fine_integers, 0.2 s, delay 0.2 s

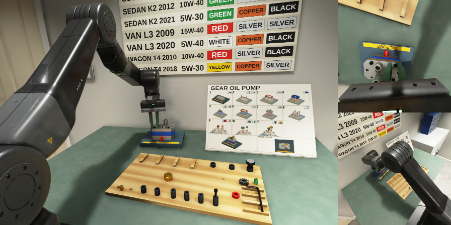R 733 -14 95, 0 0 -100, -29 96 0, 15. Base. Camera -94 -308 410, 93 25 -28, 24 -97 -5
73346,-1438,9472,4591,-31073,-12,1466,0,0,0

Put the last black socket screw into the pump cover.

72570,-2040,12578,5021,-30989,5,2266,-10,2,5
